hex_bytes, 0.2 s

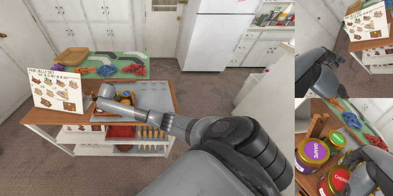R -241 574 510, 1 100 0, -25 0 97, 64, tips 16 5 124, 27 85 125, 6 85 125, -13 40 67. L -554 247 -20, 0 100 0, 57 0 -82, 96, tips 17 13 122, 29 -106 123, 6 -107 125, -18 -107 121. Base. Head -35 46. Camera 692, 0 72 69, 100 0 0

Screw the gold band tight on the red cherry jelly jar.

8067FC8367FE7FF9137E080E8947F87FD7C98018007C07F68008007E5800800800800800800000800800800800800800800800800800800800800800800800800
